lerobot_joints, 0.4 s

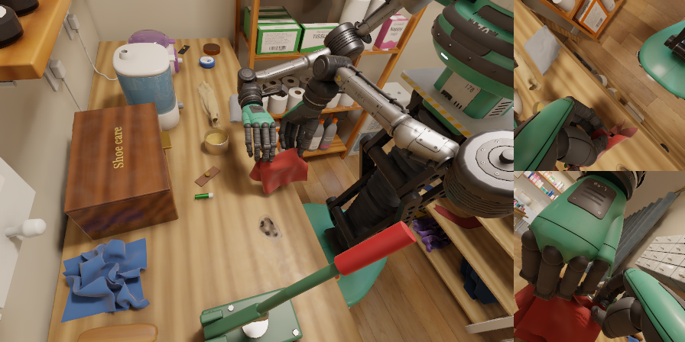R joints 24 20 -25 68 107 -73 -95, 458 -42 129, 5 65 -76, 0 76 65, 0, tips 17 46 121, 21 60 125, 4 60 125, -13 54 122, -28 56 109. L joints 61 12 -89 94 50 -84 -15, 369 -39 131, 24 57 -78, -1 81 59, 0, tips 17 -45 122, 22 -59 125, 4 -55 125, -12 -53 122, -28 -54 109. Torso joints 440. Base. Camera 647 362 614, -24 -58 -78, -96 27 10
{"right_j1.pos": 23.8, "right_j2.pos": 20.4, "right_j3.pos": -25.0, "right_j4.pos": 67.9, "right_j5.pos": 106.6, "right_j6.pos": -73.2, "right_j7.pos": -95.2, "right_grip.pos": 0, "right_thumb_x.pos": 17.1, "right_thumb_y.pos": 45.6, "right_thumb_z.pos": 121.0, "right_index_x.pos": 21.2, "right_index_y.pos": 59.7, "right_index_z.pos": 125.3, "right_middle_x.pos": 4.3, "right_middle_y.pos": 59.6, "right_middle_z.pos": 124.7, "right_ring_x.pos": -12.7, "right_ring_y.pos": 54.3, "right_ring_z.pos": 121.6, "right_little_x.pos": -27.9, "right_little_y.pos": 56.3, "right_little_z.pos": 108.8, "left_j1.pos": 61.4, "left_j2.pos": 12.1, "left_j3.pos": -88.5, "left_j4.pos": 94.4, "left_j5.pos": 50.5, "left_j6.pos": -84.4, "left_j7.pos": -14.8, "left_grip.pos": 0, "left_thumb_x.pos": 16.9, "left_thumb_y.pos": -45.4, "left_thumb_z.pos": 121.6, "left_index_x.pos": 21.9, "left_index_y.pos": -59.2, "left_index_z.pos": 125.2, "left_middle_x.pos": 3.9, "left_middle_y.pos": -54.8, "left_middle_z.pos": 124.9, "left_ring_x.pos": -12.4, "left_ring_y.pos": -52.5, "left_ring_z.pos": 122.0, "left_little_x.pos": -27.8, "left_little_y.pos": -54.5, "left_little_z.pos": 109.2, "t1.pos": 440.2, "forward.pos": 0.0, "left.pos": 0.0, "turn_left.pos": 0.0}

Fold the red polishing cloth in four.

{"right_j1.pos": 23.2, "right_j2.pos": 21.2, "right_j3.pos": -24.0, "right_j4.pos": 66.9, "right_j5.pos": 107.2, "right_j6.pos": -74.0, "right_j7.pos": -97.1, "right_grip.pos": 0, "right_thumb_x.pos": 17.9, "right_thumb_y.pos": 62.4, "right_thumb_z.pos": 112.8, "right_index_x.pos": 20.0, "right_index_y.pos": 45.7, "right_index_z.pos": 119.7, "right_middle_x.pos": 4.5, "right_middle_y.pos": 52.6, "right_middle_z.pos": 121.6, "right_ring_x.pos": -12.7, "right_ring_y.pos": 54.3, "right_ring_z.pos": 121.6, "right_little_x.pos": -27.8, "right_little_y.pos": 56.3, "right_little_z.pos": 108.9, "left_j1.pos": 60.9, "left_j2.pos": 9.2, "left_j3.pos": -89.0, "left_j4.pos": 91.2, "left_j5.pos": 49.8, "left_j6.pos": -83.8, "left_j7.pos": -14.7, "left_grip.pos": 0, "left_thumb_x.pos": 18.5, "left_thumb_y.pos": -64.0, "left_thumb_z.pos": 112.7, "left_index_x.pos": 20.4, "left_index_y.pos": -44.4, "left_index_z.pos": 119.2, "left_middle_x.pos": 4.2, "left_middle_y.pos": -49.0, "left_middle_z.pos": 122.0, "left_ring_x.pos": -12.5, "left_ring_y.pos": -53.3, "left_ring_z.pos": 122.0, "left_little_x.pos": -27.8, "left_little_y.pos": -55.3, "left_little_z.pos": 109.2, "t1.pos": 440.2, "forward.pos": 0.0, "left.pos": 0.0, "turn_left.pos": 0.0}
